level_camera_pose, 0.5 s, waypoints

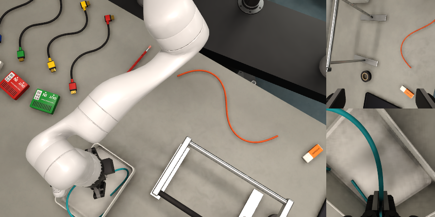R -167 871 30, 6 100 -5, -25 6 97, 3. L 337 606 178, -39 85 -36, 30 48 82, 85. Camera 948, 0 97 23, 100 0 0
R458718257506600495475506597003 L584651295461585464530548582085

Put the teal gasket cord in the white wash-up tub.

R459726263526597503489500599000 L584652295461585464530548582085
